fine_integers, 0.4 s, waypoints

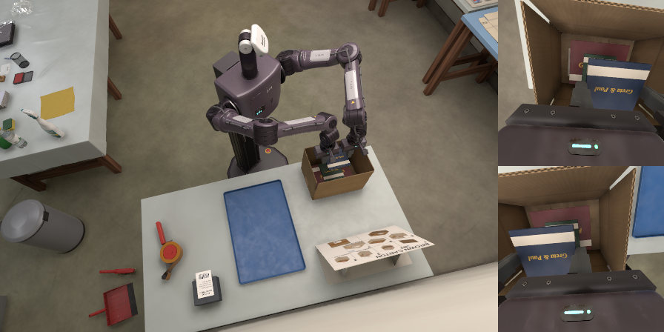R 501 49 218, 6 -4 -100, -53 -85 0, 0. L 567 158 220, 5 -5 -100, -52 -86 1, 0. Base. Camera 804 -579 1492, -39 24 -89, 68 72 -10
50072,4927,21847,30037,-8536,1088,0,56727,15802,22040,29928,-8352,1019,0,0,0,0

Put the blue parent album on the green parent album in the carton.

50232,5235,14071,30208,-8547,1195,0,56419,15316,14113,29772,-8425,972,0,-9,21,4
